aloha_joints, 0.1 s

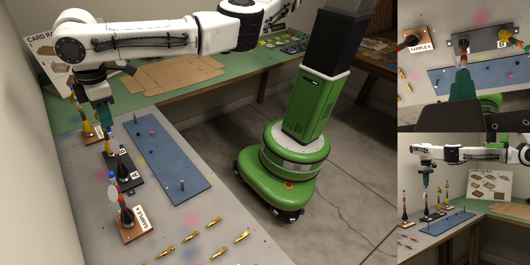R joints -33 88 87 51 -86 -91 -17, 967 42 1072, 0 1 -100, -1 -100 -1, 0. Torso joints 505. Base. Camera 1029 573 1447, -42 -63 -65, -84 55 0
[-0.568, 1.529, 1.512, 0.883, -1.496, -1.594, -0.305, 0.00, 0.505, 0.000, 0.000, 0.000]

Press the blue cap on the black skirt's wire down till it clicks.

[-0.567, 1.523, 1.513, 0.881, -1.492, -1.589, -0.304, 0.00, 0.505, 0.000, 0.000, 0.000]
